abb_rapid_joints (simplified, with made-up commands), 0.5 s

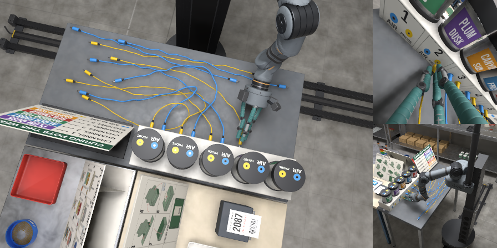R joints -90 64 102 84 50 -77 114, 570 261 49, 86 -7 -50, 50 -2 86, 15. Torso joints 950. Base. Camera 773 46 1058, -20 -1 -98, -19 98 3
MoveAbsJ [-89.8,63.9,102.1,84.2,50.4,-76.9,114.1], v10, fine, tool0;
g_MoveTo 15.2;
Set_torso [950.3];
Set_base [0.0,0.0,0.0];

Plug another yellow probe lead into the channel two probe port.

MoveAbsJ [-88.4,63.1,102.0,83.1,49.5,-75.7,113.0], v20, fine, tool0;
g_MoveTo 0.0;
